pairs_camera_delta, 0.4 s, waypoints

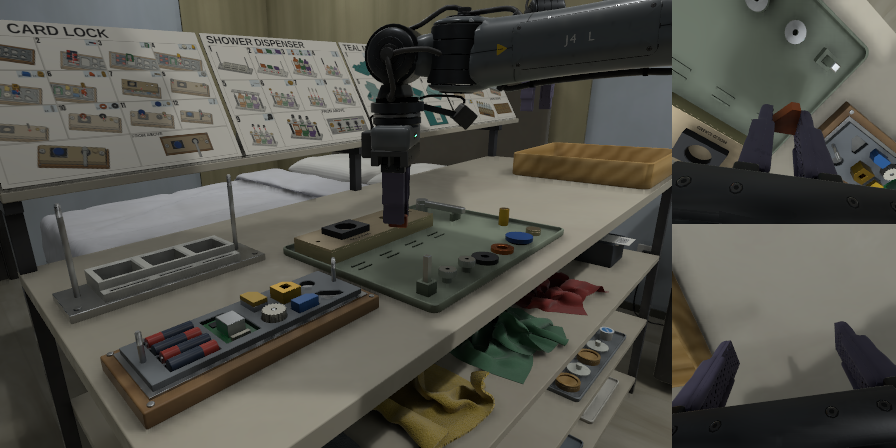R 495 -293 1074, 3 96 29, -73 22 -65, 94. L 86 -17 619, 3 95 30, -33 29 -90, 23. Base. Camera 271, -3 -96 -29

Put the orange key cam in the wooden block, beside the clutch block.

R: position x=+0 y=+0 z=+0 | L: position x=-54 y=+17 z=-50 rotation rx=-1.4 ry=-33.7 rz=-10.4 grip=-8 | base forward=+0 left=+0 turn_left=+0.0
